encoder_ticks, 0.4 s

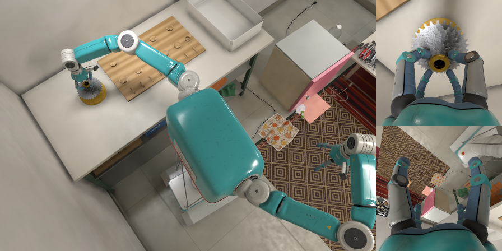R joints 113 84 -81 114 -60 98 145, 375 -304 283, 0 0 -100, 0 100 0, 126, tips 0 -73 123, 72 0 123, 0 72 123, -72 0 123. L joints 98 130 100 58 67 79 135, -364 644 114, -1 1 -100, 52 -86 -1, 48, tips 0 31 123, 31 0 123, 0 -31 123, -31 0 123. Torso joints 387. Base. Camera -237 -268 1332, 17 33 -93, 87 -49 -1
3329,3009,1126,3344,1365,3159,3693,126,0,-73,123,72,0,123,0,72,123,-72,0,123,3163,3527,3187,2712,2810,2947,3584,48,0,31,123,31,0,123,0,-31,123,-31,0,123,387,0,0,2048

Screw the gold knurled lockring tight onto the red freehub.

3329,3009,1126,3344,1365,3159,3693,126,0,-73,123,72,0,123,0,72,123,-72,0,123,3179,3527,3162,2713,2824,2954,3943,35,0,24,123,24,0,123,0,-24,123,-24,0,123,387,0,0,2048
